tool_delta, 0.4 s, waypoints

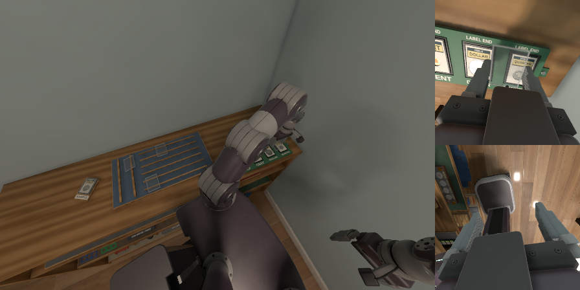R 400 543 -32, 0 100 0, 52 0 -85, 94. L 338 684 471, -1 100 0, 92 1 39, 57. Base. Head 59 56. Camera 735, 0 83 55, 100 0 0

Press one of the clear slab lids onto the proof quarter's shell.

R500500500 L487531509498499499490 B501500500 E499500
